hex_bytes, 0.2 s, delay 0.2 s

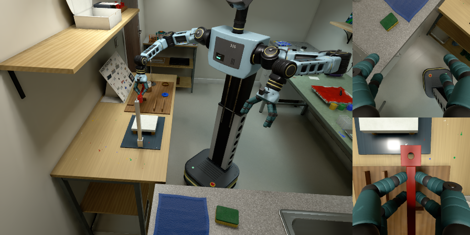R -218 733 1237, -1 96 -26, -100 0 5, 7, tips 19 -12 129, 19 12 130, -19 11 130, -19 -12 130. L 360 511 691, -34 91 -26, -60 1 80, 99, tips 19 58 131, 19 -57 131, -19 -58 131, -19 58 131. Base. Camera 886, 2 60 80, 100 -4 0

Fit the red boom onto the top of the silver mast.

A1E77671D800800800FFF8008008008008008008008008008008008008008008008008008001B3800800800800800800800800800800800800800800800
